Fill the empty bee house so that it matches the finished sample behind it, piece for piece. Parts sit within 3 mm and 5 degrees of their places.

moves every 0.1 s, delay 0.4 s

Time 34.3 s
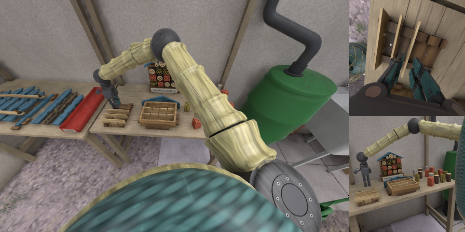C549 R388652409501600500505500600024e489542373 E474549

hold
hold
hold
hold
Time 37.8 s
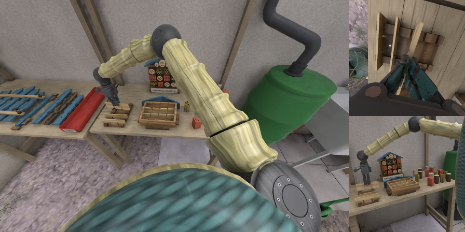C549 R394647409500600500521500598005e497534374 E474549

R528497499500519500500e520483500
R527497498500518499500
R527498497500518499500
R526498498500519500500
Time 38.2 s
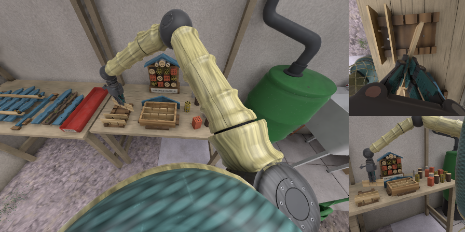C549 R406645409500600500548500588005e505525374 E474549

R527499498500519501500
R528499499501519501500
R528499498501519500500e514482494
R526498498501519500500e513483494
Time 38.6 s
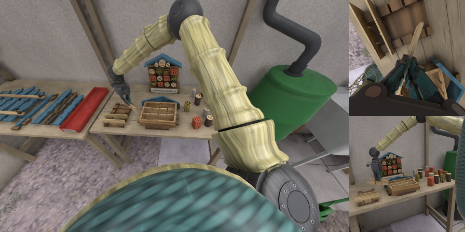C549 R418644408500600501570499571005e511517372 E474549

R526499498501518500500e510483493
R528500498501519500500e508483492
R527500498501519500500e507483491
R527500498502519500500e505483490
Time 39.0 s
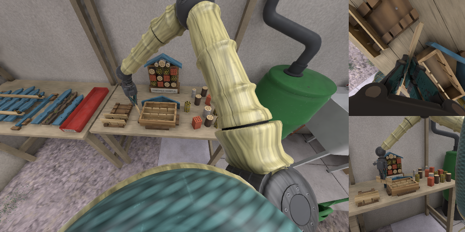C549 R430644407499600502587500548005e517509370 E474549

R527502498502518500500e504485491
R527504498501518500500e503487492
R526506499500517500500
R519507499500511500500
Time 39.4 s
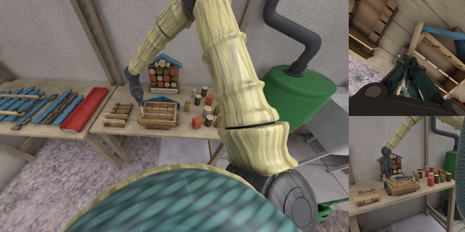C549 R441644407499600504598500522005e521502366 E474549

R511508499
R505506500500501499500
hold
hold
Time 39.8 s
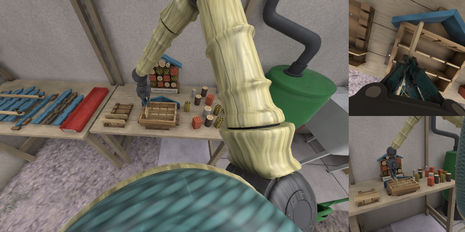C549 R453646406500600506600500497005e522498364 E474549

hold
hold
hold
hold
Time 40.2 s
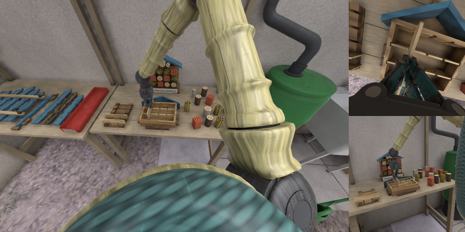C549 R455648406501600506600500495005e522498364 E474549

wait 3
R499503499
R499505499499500500500
R500506500
R500506500
R500505499
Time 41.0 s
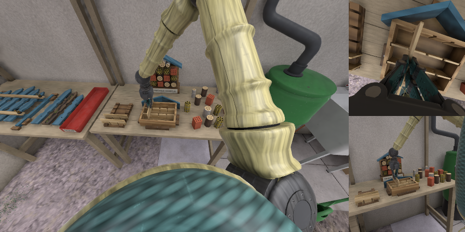C549 R455648406501600506600500495005e521498364 E474549

R500504498
R500504499
R500506500498500500500
R500507501497500500500
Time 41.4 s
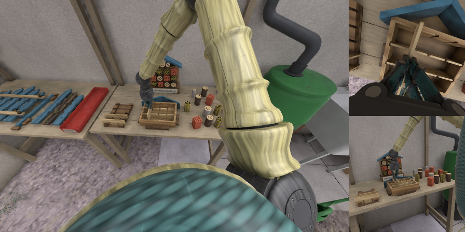C549 R455651406501600505600500495005e520500365 E474549

R500510501497500500500
R500511501497500501500
R500512501
R500514500
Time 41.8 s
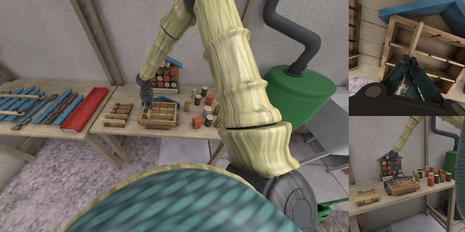C549 R455653406501600503600499495005e521503367 E474549

R499514500e495510505
R499513499e496510505
R500512500
R500510500
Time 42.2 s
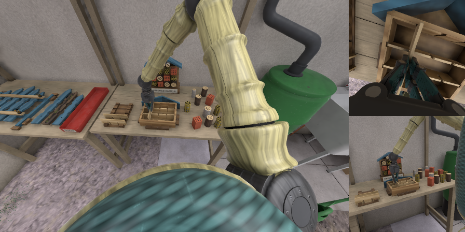C549 R455659406500600500600500495005e521508370 E474549

R500507500
R500505499
R500504500
R500502500
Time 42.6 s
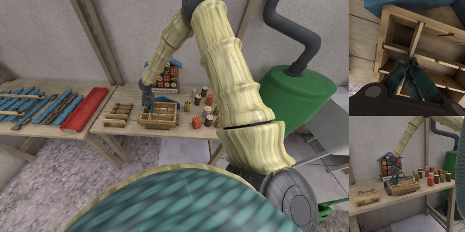C549 R455664406500600500600500495005e519511372 E474549

hold
hold
hold
hold
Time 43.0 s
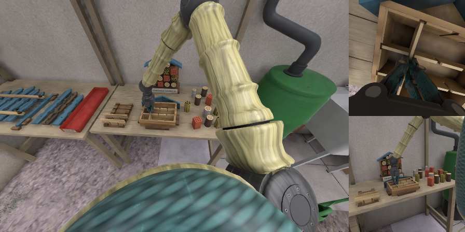C549 R455666406500600500600500495005e518512372 E474549

R500501500500500500510
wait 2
R499499500
R499493499
R500482499
R497472499500499500500
R492466499500497500500e511484493
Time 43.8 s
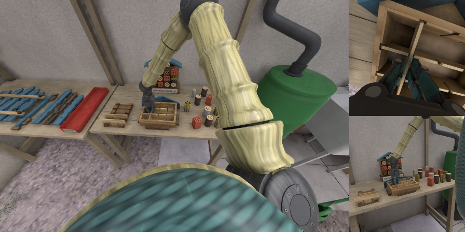C549 R455666406500600500600500495016e518512372 E474549

R485470498500492500508e508490495
R478481497500486500500e500498499
R473491496500483499500e493506502
R472496496500482499500e491510504
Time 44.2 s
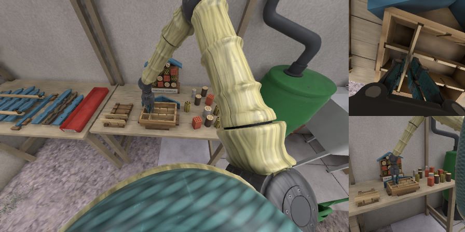C549 R454660406500600500600500495016e520508370 E474549

R473499496500482500500e491511504
R473500496500481501500
R473500496500481500500
R473500497500482500500
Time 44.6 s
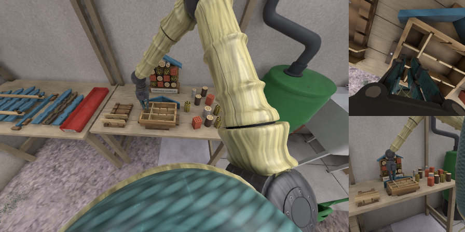C549 R446650405500600500599500513016e521506369 E474549

R472500496500482500500
R472500496500481501500
R473500496500481501500e490516505
R474500497500482500500e490516505
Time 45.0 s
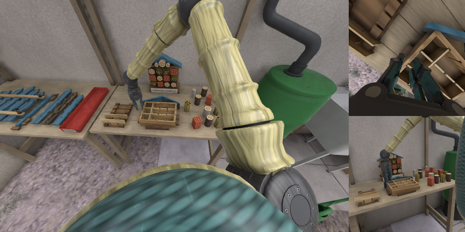C549 R434650404501600500592499540024e516511371 E474549

R473500496500481500500
R472500495500481500500
R472501496500482500500
R473500496500482501500
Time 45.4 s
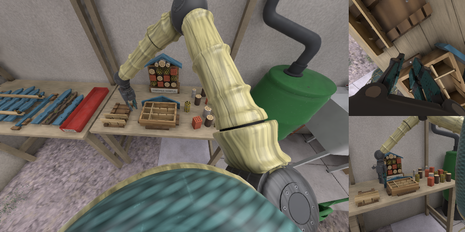C549 R422650402500600500577500564024e511517372 E474549

R474501496500482501500
R473501496500481500500e485518501
R472502497500482500500
R473504496500482501500
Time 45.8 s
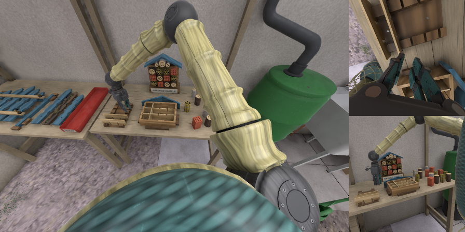C549 R410650400501600500556500583024e504524373 E474549

R473504496501482501500
R474506496501482500500
R477508496500486500500
R485510498500493500500
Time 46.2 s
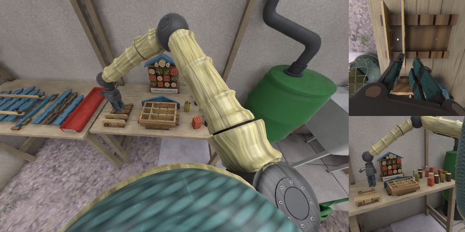C549 R399651399501600499532500595024e498531373 E474549

R492507500
hold
R500500500500500501500
hold
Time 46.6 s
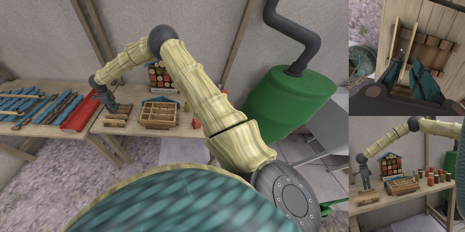C549 R388654397501600500507500600024e489538372 E474549

hold
hold
hold
hold
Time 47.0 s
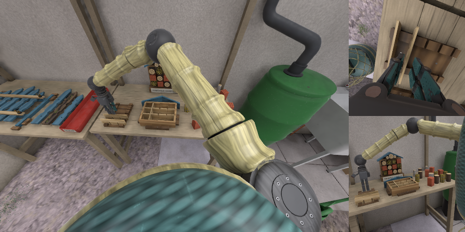C549 R386656397500600500505500600024e488540371 E474549

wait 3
R500506500
R500513500e498510502
R500521500e497514502
R500524500e496516502
R500520499e496513501
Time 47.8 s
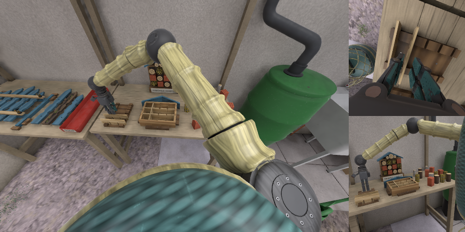C549 R386656397500600500505500600024e488540371 E474549

R499512500e497507500
R500505500e499503500
R500502499e500501500
hold
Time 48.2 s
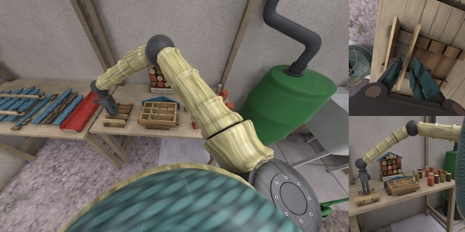C549 R386664397501600499505501600024e486546372 E474549

R500499500501500500476
hold
R500499499500500500500
R500500499
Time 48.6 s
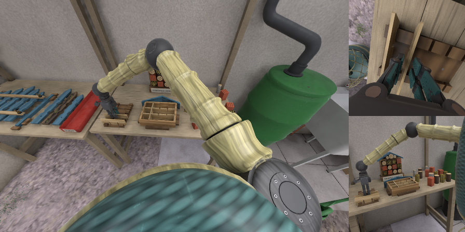C549 R386667397500600500505500600024e486547372 E474549

hold
hold
R500488500
R500475500
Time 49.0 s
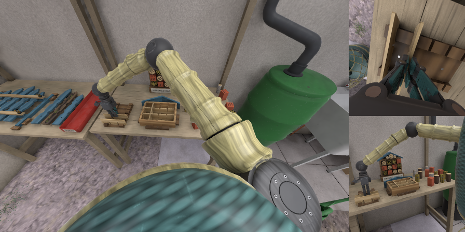C549 R386667397500600500505500600005e486547372 E474549

R502462500e510477499
R506457500500502500500e514474500
R518466502500508500500e520473502
R529481502499514500500e524475503
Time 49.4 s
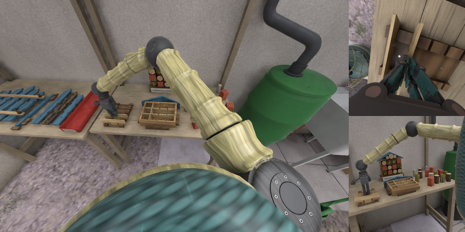C549 R386662397500600500505500600005e487543371 E474549

R534491503499518500500e524477503
R535493503499519499500e524479503
R535495502500519499500e524480502
R534497503500519499500e524482501
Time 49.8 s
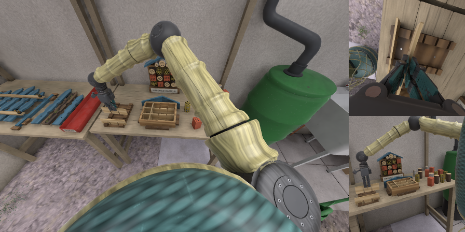C549 R391649398500600501513499599005e492534372 E474549

R534497503500519500500
R535497503500519500500
R534497503500519499500
R534498502499519499500
